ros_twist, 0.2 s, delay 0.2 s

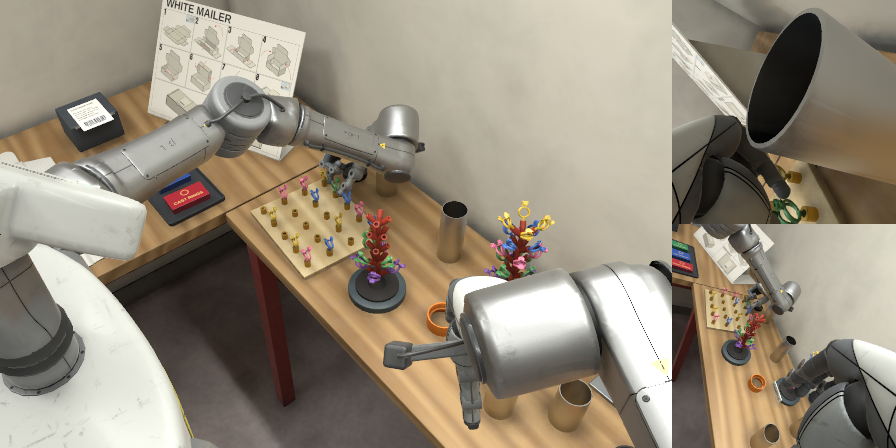R 387 -197 389, 0 0 -100, 71 70 0, 104, tips 9 -10 133, 25 112 135, 7 113 135, -11 113 131. L 705 411 47, -43 9 -90, -14 -99 -3, 15, tips 15 -29 135, 16 -73 135, 7 -47 80, -11 -43 71. Base. Camera 69 -405 960, 43 56 -71, 77 -64 -3

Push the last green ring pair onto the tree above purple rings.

right_twist: {linear: {x: 0.000, y: 0.000, z: 0.000}, angular: {x: 0.00, y: 0.00, z: 0.00}}
right_gripper: {position: 0.104}
right_thumb: {thumb_x: 0.000, thumb_y: 0.000, thumb_z: 0.000}
right_index: {index_x: 0.000, index_y: 0.000, index_z: 0.000}
right_middle: {middle_x: 0.000, middle_y: 0.000, middle_z: 0.000}
right_ring: {ring_x: 0.000, ring_y: 0.000, ring_z: 0.000}
left_twist: {linear: {x: 0.000, y: 0.000, z: 0.000}, angular: {x: 0.00, y: 0.00, z: 0.00}}
left_gripper: {position: 0.005}
left_thumb: {thumb_x: 0.002, thumb_y: -0.013, thumb_z: 0.000}
left_index: {index_x: 0.003, index_y: 0.010, index_z: 0.000}
left_middle: {middle_x: 0.000, middle_y: 0.000, middle_z: 0.000}
left_ring: {ring_x: 0.000, ring_y: 0.000, ring_z: 0.000}
cmd_vel: {linear: {x: 0.000, y: 0.000}, angular: {z: 0.00}}
